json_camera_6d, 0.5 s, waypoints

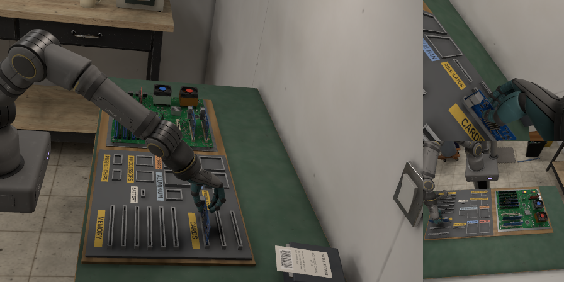R -13 155 1198, -7 89 44, 98 -3 21, 13, tips 13 27 105, 20 52 105, 6 52 105. Base. Camera 798, 13 -86 -49
{"arm": {"position": [-0.013, 0.155, 1.198], "rotation": [-0.199, -0.448, 0.872, 0.978, -0.029, 0.208], "gripper": 0.013, "thumb": [0.013, 0.027, 0.105], "index": [0.020, 0.052, 0.105], "middle": [0.006, 0.052, 0.105]}, "base": [0.000, 0.000, 0.000]}

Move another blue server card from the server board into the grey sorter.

{"arm": {"position": [-0.018, 0.098, 1.234], "rotation": [-0.196, -0.448, 0.872, 0.978, -0.026, 0.207], "gripper": 0.013, "thumb": [0.013, 0.026, 0.105], "index": [0.020, 0.052, 0.105], "middle": [0.005, 0.051, 0.105]}, "base": [0.000, 0.000, -0.001]}
